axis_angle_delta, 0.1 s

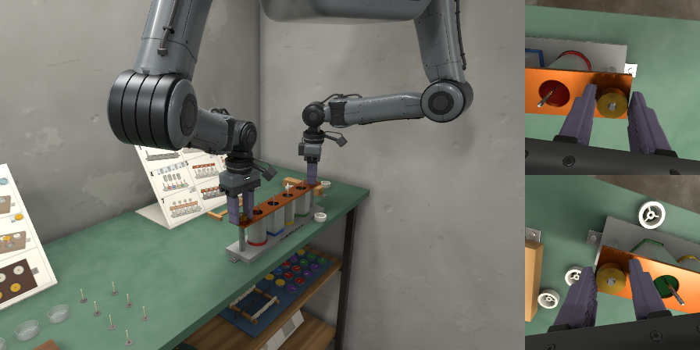R 265 -166 117, 1 0 -100, -73 68 -1, 36. L 150 153 117, -1 0 -100, -24 97 0, 36. Base. Camera -549 508 521, 80 -48 -35, -51 -86 0

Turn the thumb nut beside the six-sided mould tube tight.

right position: 0.1 -0.1 0.0; rotation: -0.02 0.01 1.00 28.5
left position: 0.1 -0.1 0.0; rotation: -0.01 -0.02 1.00 28.0
base: 0.0 0.0 0.0
